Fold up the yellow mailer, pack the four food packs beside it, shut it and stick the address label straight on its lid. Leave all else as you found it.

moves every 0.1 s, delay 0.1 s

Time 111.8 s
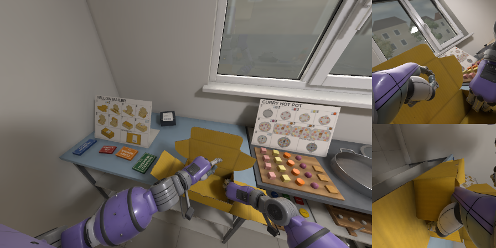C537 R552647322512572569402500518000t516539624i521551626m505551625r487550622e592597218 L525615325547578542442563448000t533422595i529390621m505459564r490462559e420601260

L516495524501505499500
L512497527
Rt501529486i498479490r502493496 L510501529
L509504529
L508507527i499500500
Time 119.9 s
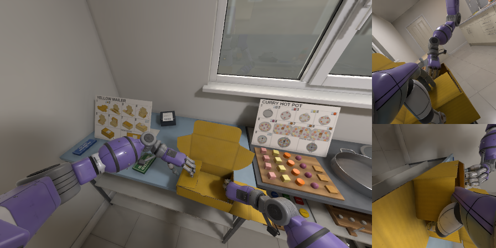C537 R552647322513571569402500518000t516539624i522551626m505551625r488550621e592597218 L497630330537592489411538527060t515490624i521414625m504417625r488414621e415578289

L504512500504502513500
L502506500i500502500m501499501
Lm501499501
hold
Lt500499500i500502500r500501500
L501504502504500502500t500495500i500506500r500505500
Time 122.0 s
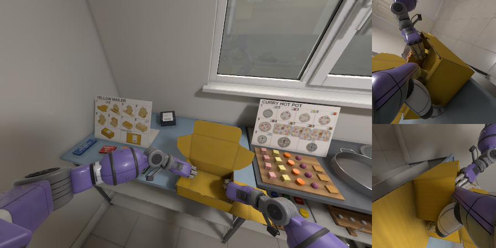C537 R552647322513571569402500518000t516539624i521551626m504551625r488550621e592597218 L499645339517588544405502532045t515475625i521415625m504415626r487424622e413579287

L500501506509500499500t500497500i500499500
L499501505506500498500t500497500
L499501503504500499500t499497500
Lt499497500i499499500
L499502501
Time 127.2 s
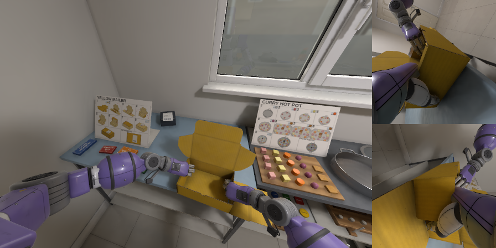C537 R552647322513572569402500519000t516539623i521551626m505551624r488550621e592597218 L498646344521582553405505531011t515454624i521428625m504428624r487428621e412580286

L505495498t504468484i499510498r500501500
Rt501529486m499495497 L504496497501502499500
L504497497
L504497497t503469484
Ri498475487m501496498
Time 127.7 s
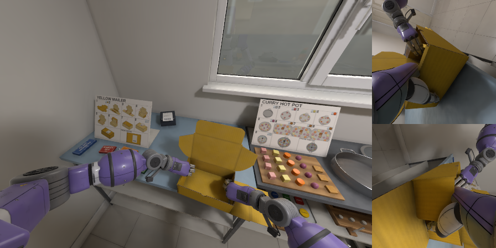C537 R553647322513571569402500518000t516539623i521552626m504551624r488549621e592597218 L498645344518581556406498533008t515453624i520429625m504429624r487429621e412578287

Lr500499500
Li500508498
hold
Lt502472486i500506498m500504499r500501500
L503502498499502496500t501478490i500503499m500503499
L502505499498502494500t501482492i500501500m500501500
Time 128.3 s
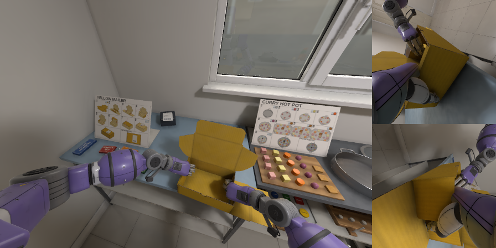C537 R553647322512571570402499518000t516539623i520552626m504551624r488549621e592597218 L498645344519581555406499533008t515453624i521429624m504429624r487429621e412578287

L502507499498501493500t501485494i500499500r500499500
L501507499498501493500t500486494i500498500m501500500
L500509500499502494500t500487495i500497500m500499500
L499512500499502494500t501487495i500497500
L497515501499502494500t501487495i500497500m500499500
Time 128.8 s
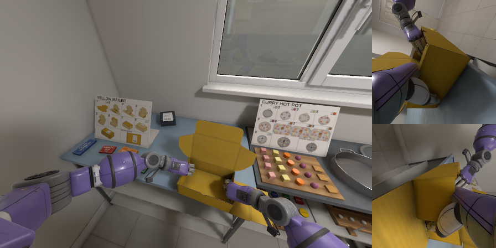C537 R552647322513572569402500518000t516539623i521552626m504551624r488549621e592597219 L498646345526581552406509533013t515456625i521427624m504429624r487428621e412580286

L496517501500503494500t501487495
L497517501501503496500t501488496
hold
Lm500499500
hold
Lt502486495i500501500m500501500
L498513501t503476490i500507500m500504499r500502500
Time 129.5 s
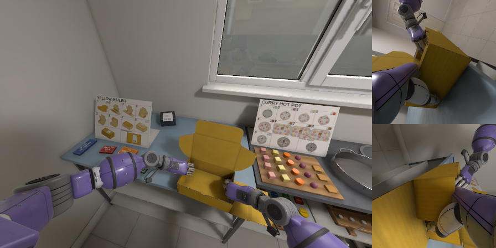C537 R552647322513572569402500519000t516539623i521551626m504551624r488549621e592597219 L498647345530582549406515532015t514456625i521424624m504427625r487428621e413582285

L498510500t505466483i500513498m500507498r501503500
L499506500
L500503500503503497500t505466482i500510497m500509498r500504499
L501499500t505466483
L501497500m500508498
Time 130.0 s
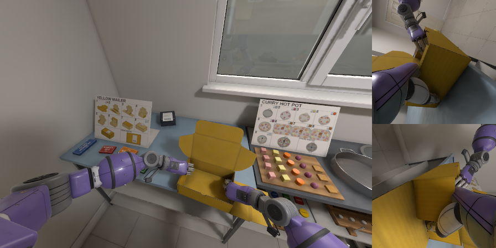C537 R552647322513572568402500519000t516539623i521552626m504551624r488549621e592597218 L498646345528582549406514531009t515454625i521431624m504429624r488428622e412581285

L501497500i499508498
Lr501504500
L502498499501503497500
Rt500528486i498474486m500496498r500499500 L502499499t504467483
L502502499r500504499
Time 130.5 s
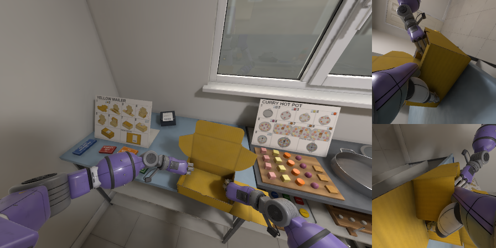C537 R552647322513571569402500518000t516539623i520552626m504551624r488549621e592597218 L498645345529581551406513533005t515453625i520434623m504432624r488430622e412581284

L502504498
L501506498t503466482i500505499r500504499
L501508498
L501510498
L501511498
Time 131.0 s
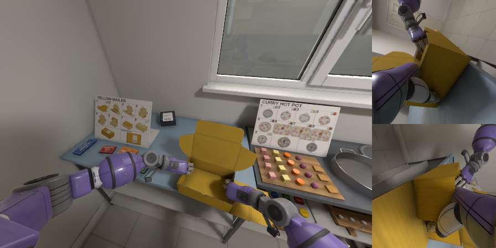C537 R553647322513571569402500519000t516539623i521551626m504551624r488549622e592597218 L498646345530581550407514533005t515453625i520434623m504432624r488431621e413582285

L501513497t504467482i500506498
L501515497
hold
Lr500504499
Lt505466483
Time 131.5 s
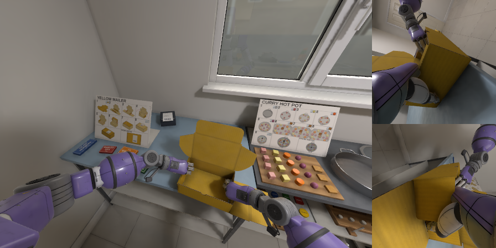C537 R553647322513572569402500519000t516539623i521551626m504551624r488549622e592597219 L498647346530582549406515532005t515453625i521435623m504433624r488431621e414582285

hold
Lt504469485i500503499m500504499
L500515498503503498500t503475489i500500501m500502499r500503499
L500516499503504497500t503480492i500498501m500501500r500502500
L500517500t502483493i500496501
Lt502484494i500496500m500499500r500501500
L499517500t502486495i500496501
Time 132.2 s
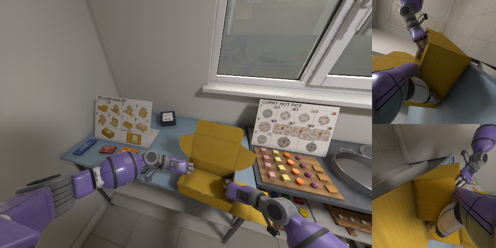C537 R553647322513572568402500519000t516539623i521551626m504551624r488549622e592597219 L498647346532582548407517533007t514455625i521433624m504432624r487430622e414583285

L499517500503503498500t502487495i500497500
Rm500497499r500498500 Lt502488496i500497501
Li500498500
Lt502488496
Rt499528486r501497499 Lm500499501
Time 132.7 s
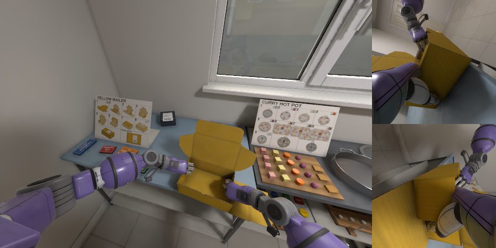C537 R553647322513572569402500519000t516539623i521551626m504551625r487549622e592597219 L499647346532582547407518533012t514456625i521427625m504431624r487430622e414583285

Lt502487496
L499514500504503498500
L500511500504503497500t502486496i500501500m500501500
L500508500503503496500
L501506500503502496500
L503507499502502496500
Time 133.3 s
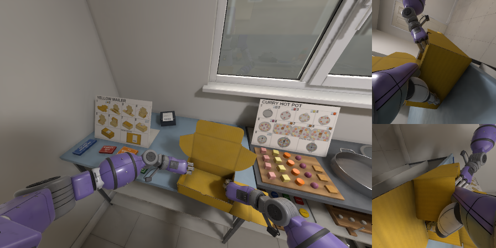C537 R552647322513572569402500519000t516539623i521551626m504551625r488548622e592597218 L499646345534581547408520533012t514456625i521428625m504431625r487431622e414583284

L504508498
L504511498502503497500
L504513498
L503516498
L503518498
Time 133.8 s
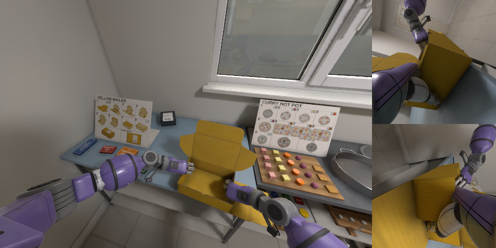C537 R553647322513572569402500519000t516539623i521551626m504551625r488548622e592597219 L500646346536580548408522533014t515458626i521428625m504431625r487431621e415585283

hold
hold
hold
L503513499504503500500t503479492i500502499m500501499
L503508499505503502500t503476491i500504499m500502499
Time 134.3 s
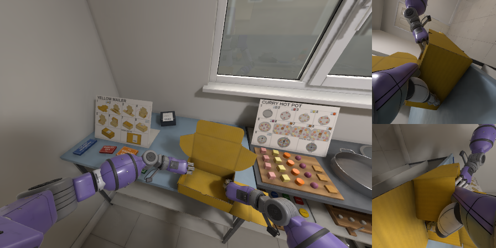C537 R553647322513572569402500519000t516539623i521551626m504551625r488548622e592597219 L500647346536581547408522533013t513458626i521428625m504431625r487431621e415585284

L504504499505503503500
L504500499505503504500
L506499498507503507500
L507498497507502510500r500502500
L505499497505501506500t501482493m500502499
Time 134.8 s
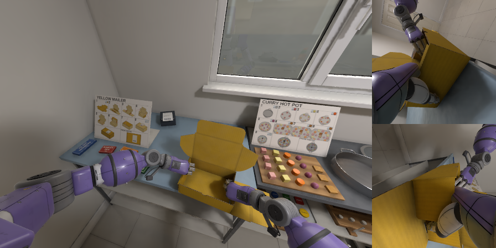C537 R553647322513571569402500519000t516539623i521552626m504550625r488547622e592597218 L500646345527582551407508536006t515453625i521432624m504432624r487431622e414580286

Lm500504499
Li500501500
L503501499501500500500
L503504499
L503507499
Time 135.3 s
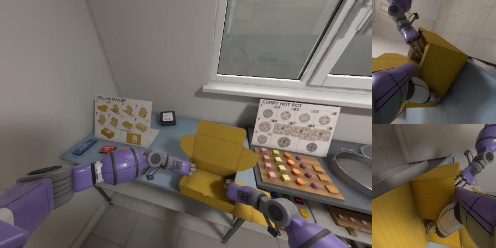C537 R553647322513571569402500519000t516539623i521552626m504550625r488547622e592597218 L500645345524581553407503537006t515452624i521431624m504432624r487431622e413578288

L503509498t500484494
Rt498528486m500499499r499500500 L502512498r501501499
L502514498
L502517498t502482492m500501499r500499500
Ri497473486r501499500 L502519498r500501500
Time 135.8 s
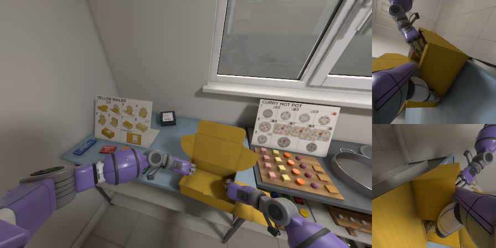C537 R553647322513571569402500519000t516539623i521552626m504550624r487547622e592597219 L500646345525582552407505536006t515452625i521431624m504432624r488431621e414579289

Rt498528487r501496498 L502521498t502482493
L502522498
R501501502500500500500 L501501502500500500500
hold
R500501502
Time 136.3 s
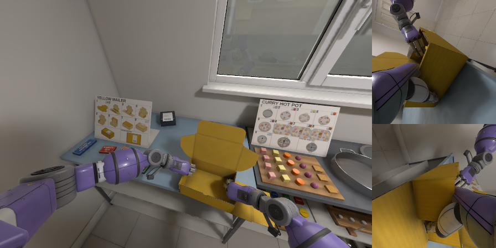C537 R553647322513572568402500519000t516538624i521551626m504550624r487546621e592597218 L500646345524584549407506536006t513452624i521431624m504431624r488431622e415579289

Lt503484494m500504500r500503499
hold
Lm500504499
Lt502487495m500503499
Rt498529486i497475486m501500500 Lt501495499i500501500m500501500r500501500
Lt500501500i500499500m500499500r500499500
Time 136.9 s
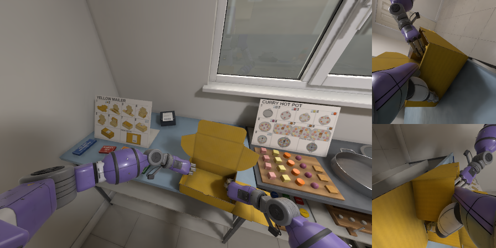C537 R554647322514571569402500519000t516538624i521551626m504550624r487546621e592596218 L500646346525583551407505536006t514451624i521431624m504431625r488430622e415579288

Lt500501500m500498500r500498500
Lt500501500i500497500m500498500r500497500
Lt499501500i500497500m500497500r500497500
Lt499505500i500494500m500495500r500495500
Lt500519499i500488501m500490500r500491500
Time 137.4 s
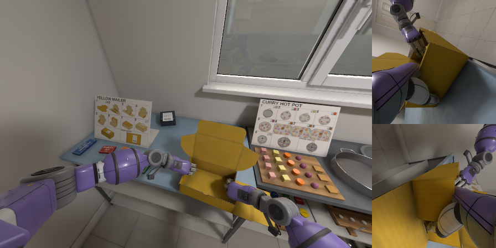C537 R554647322513571569402500519000t515538624i521551626m505551624r487546621e592596218 L500646345525582551407506536013t514455625i521428624m504428625r488427622e414579288

Lt502525498i500486501m500488500r500489500
Lt501523499i500490501m500492500r500493500
Lt500512500i500497500m500498500r500498500
Li500502500m500502500r500502500
Li500504500m500504500r500504500
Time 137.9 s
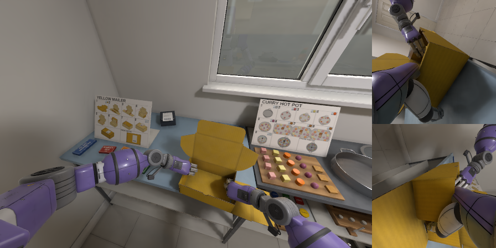C537 R554647322513572569402500519000t515538624i521551626m505551624r487547621e592596218 L500646345525582551407506536051t515481624i521414625m504417625r488417622e414579288

Li500504500m500504500r500505500
Lt501500500i500504500m500504500r500505500
Li500504500m500504500r500504500
Li500505500m500504500
Li500505500
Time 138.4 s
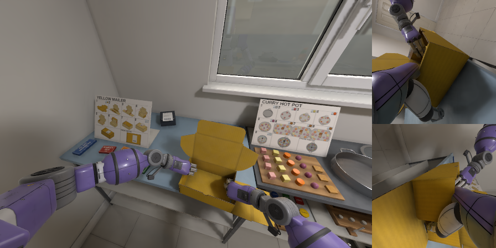C537 R554647322513572569402500519000t515538624i521551626m505551624r487547621e592596218 L500646345525582551407506536045t515481624i521420625m504423625r488423622e414579288

Ri497474486r502496498 Li500504500
hold
L500500500
L501495497503500502500
L503488493505500504500
L504479491501500504500
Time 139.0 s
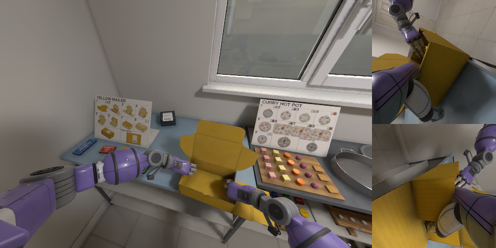C537 R553647322513572569402500519000t515538624i521551626m505551625r488547622e592596218 L500645345524582552407504536042t515481624i521425625m504425625r488424622e414578288

L504472490495500504500
L503470492489500505500
L504472493485500506500
L505472494482500507500
L505475494482500507500
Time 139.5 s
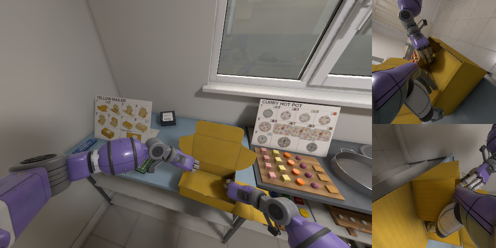C537 R553647322513572569402500519000t515538624i521551626m505551625r488547622e592596218 L502632340516589542407500536042t515481624i521425625m504425625r488424622e412571293

L503484496489500504500
L501494498
hold
Rm499500500r500495497
Rt499523490i497479490r500496497 Lt500503500i500497500m500497500r500498500
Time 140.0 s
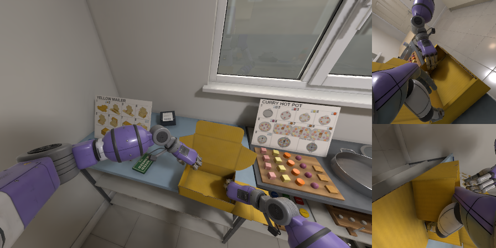C537 R553647322513572569402500519000t515538624i521551626m505551625r488547622e592596218 L503625337510596527407500536042t515481624i521425625m504425625r488424622e415567297

Rt499509497i499492497m500500501r500498499 Lt500509500i500492500m500492500r500492500
Rt500499500i500501500m501500500r501500500 Lt500510500i500490500m500490500r500490500
Rt500499500m501501500r500501500 Li500493500
Rt500498500i500502500m500502499r500502500
Rt500498500i500502500m500503500r500503500
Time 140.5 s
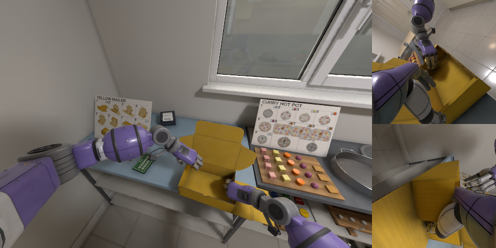C537 R553647322513572569402500519001t516536624i522553626m505552625r488549622e592596218 L503625337511596527407500536061t515491624i521415625m504415625r488414622e415567297

Rt499495500i500509501m500507500r501506500
Rt499490500i500512499m500512500r500515500
Rt500487500i500517500m500515500r500519500
Ri500510499
Rt500496501
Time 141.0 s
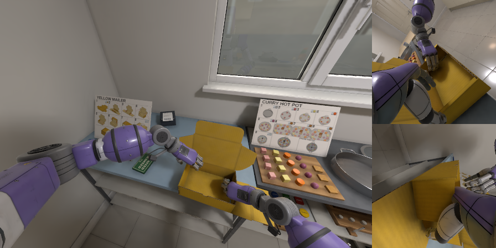C537 R553647322513572569402500519028t515525624i522568626m504566625r488566622e592596218 L503625337511596527407500536062t515492624i521415625m504414625r488414622e415567297

Rt500501500
Rt500502500
hold
R500500499 L502500500499500500500
R499495494 L515504496494499503500
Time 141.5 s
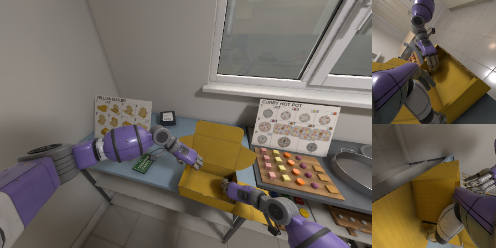C537 R553647322513572569402500519031t515523624i522570625m505570625r488571622e592596218 L503625337511596527407500536062t515492624i521415625m504414625r488414622e415567297

R498489488 L530508491489498506500
R497484484 L531513491485498505500
R497479481 L523517495483499503500
R497475477499501501500 L512524498487499502500
R499473476497503503500 L505529499494499501500
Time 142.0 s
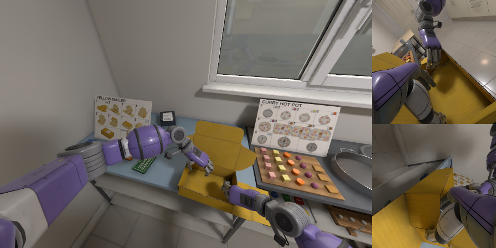C537 R552640315513571569402500519031t515524624i522570625m505570625r488571622e595595212 L514631333504600506406501534062t515492624i521415625m504414625r488414622e430571302

R503476480494505507500 L501532500498499501500
R508482489491508510500 L500530501
R512486494490509511500 L500526500
R512488495490509511500 L500520500
R512489495490509511500e503496497 L500516500
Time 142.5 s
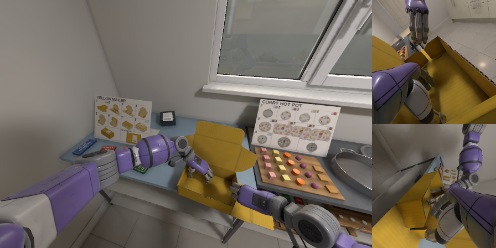C537 R555629306509582557406489532031t515524624i522570625m505570625r488571622e600590204 L515647333502600500406502533062t515492624i521415625m504414625r488414622e438577300

R512489495490509511500e502496497 L500515500
R512489496490510511500e505494498 L499514500
R512489497490510510500e507494498 Lt498498500
R512489498490509511500 Lt497497500
R512489498490509511500 Lt497496501
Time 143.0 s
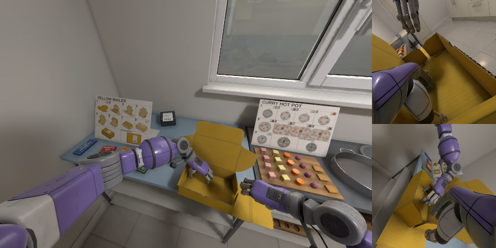C537 R561623303500592539417478551031t515524624i522570625m505570625r488571622e603586204 L516649334502600501405501532065t517495624i521415625m504415625r488414622e441578301

R514489497490509511500 Lt496496501m500500501
R513489497490509511500 Lt496495501
R513489497490509510500
R512490498490509510500 Lt495494501i500499500
R508493499493506507500
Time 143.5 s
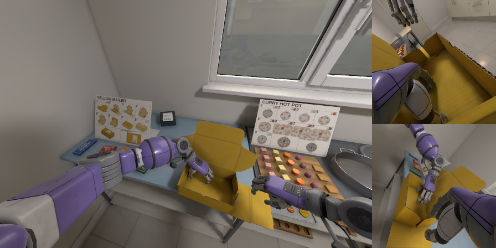C537 R568617300486596523432474569031t515524624i522570625m505570625r488571622e606582202 L516649334501600501405501532065t517494624i521415625m504415625r488414622e441578301

Lt494493500
Lt495496500
Lt498494500i500503500m500501500
Lt498490500i500505500m500503500
hold
Lt498491500
R501500503 Lt498492500i500504500m500502500
